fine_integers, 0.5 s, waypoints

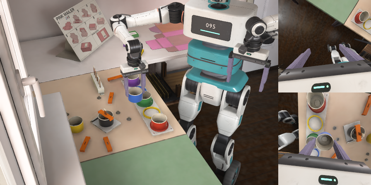R 443 -252 118, 1 0 -100, 80 -61 1, 74. L 358 257 298, 0 0 -100, 0 -100 0, 128. Base. Camera 1559 535 1079, -67 -46 -58, -55 84 -3
44262,-25199,11792,28089,13933,172,7394,35813,25690,29799,31399,25,-3,12800,0,0,0

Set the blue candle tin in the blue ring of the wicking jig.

33509,-31019,11440,28132,13960,8,6802,35805,25693,29804,31413,24,13,12800,0,-3,-2
